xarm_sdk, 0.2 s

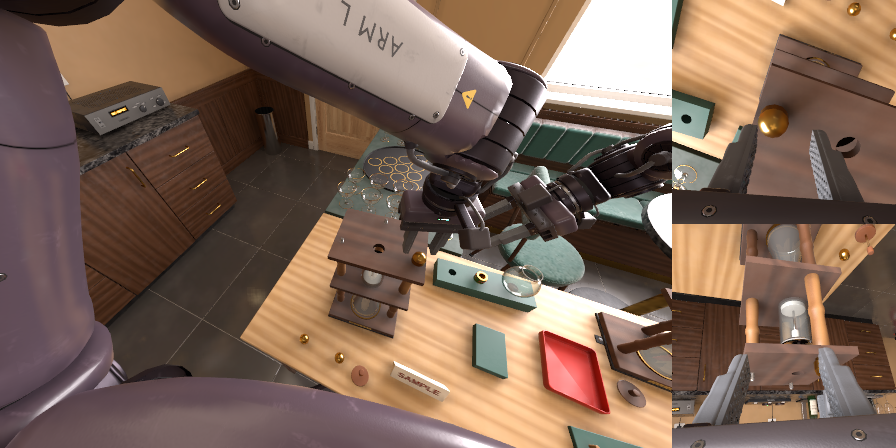R 476 -228 387, -13 70 -70, -98 -18 0, 52. L 402 -97 396, 2 0 -100, -12 99 0, 40. Base. Head 11 49. Camera 132 11 744, 64 13 -76, 19 -98 0
right.set_servo_cartesian([476.2, -228.2, 387.2, 179.9, 45.3, -80.0])
right.set_gripper_position(402)
left.set_servo_cartesian([402.4, -96.7, 396.2, -179.9, 1.2, -173.3])
left.set_gripper_position(308)
base.move(0.0, 0.0, 0.0)
head.move(11.2, 48.9)

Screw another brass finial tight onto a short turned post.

right.set_servo_cartesian([468.3, -225.9, 384.5, 179.8, 43.9, -76.6])
left.set_servo_cartesian([398.8, -70.6, 402.5, -180.2, 4.2, -156.3])
base.move(-0.1, -0.1, 0.0)
